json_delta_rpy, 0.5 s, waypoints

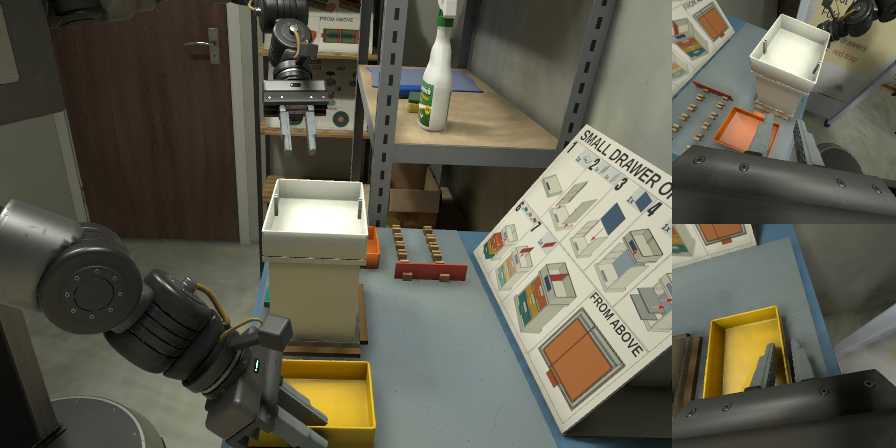R 752 -41 888, 63 33 -70, 47 -88 1, 21. L 517 318 1063, 46 -58 -67, -79 -62 0, 29. Base. Camera 925 -363 1332, -39 80 -46, 89 46 4

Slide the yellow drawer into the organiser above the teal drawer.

{"right": {"position": {"x": 0.0, "y": -0.1, "z": 0.1}, "rotation": {"roll": 0.1, "pitch": 0.4, "yaw": 0.0}, "grip": 0.00}, "left": {"position": {"x": -0.1, "y": -0.2, "z": 0.1}}}
